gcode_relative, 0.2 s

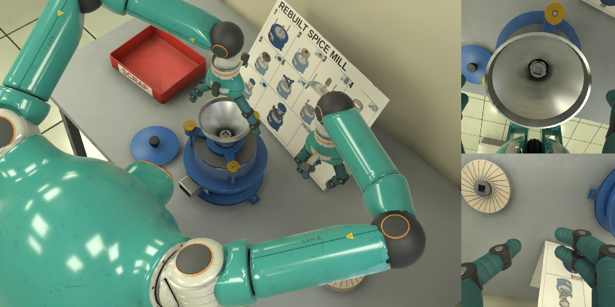R 440 -239 203, 0 0 -100, 0 100 0, 37, tips 0 -28 145, 12 26 147, -12 26 147. L 427 12 249, 1 0 -100, 2 -100 0, 126, tips 0 84 140, 12 -84 141, -12 -84 140. Base. Camera -293 -529 1382, 46 34 -82, 60 -80 1

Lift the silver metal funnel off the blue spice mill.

T1 G91 G1 X0.0 Y0.0 Z0.0 A0.0 B0.0 C0.0 S37.3
T2 G91 G1 X-0.1 Y-0.2 Z-8.9
T2 M100 (thumb) 0.0 -1.6 0.7
T2 M100 (index) 0.0 2.4 0.6
T2 M100 (middle) 0.0 2.8 2.7
